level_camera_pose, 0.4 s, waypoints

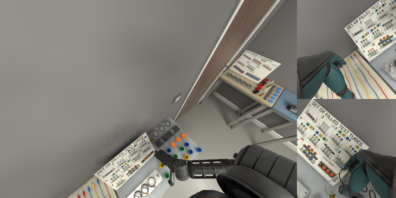R 83 830 43, 1 100 0, -75 0 66, 43, tips 15 17 124, 24 75 126, 6 75 125, -10 42 56. L -247 814 -354, 0 100 0, 59 0 -81, 96, tips 15 12 123, 21 -106 124, 4 -106 125, -13 -107 122. Base. Camera 1057, 0 83 56, 100 0 0
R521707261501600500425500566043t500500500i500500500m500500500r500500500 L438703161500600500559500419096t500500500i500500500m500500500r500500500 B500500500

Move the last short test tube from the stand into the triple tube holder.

R512704237500600500419500558028t501518497i499491498m500491498r500499500 L438704162
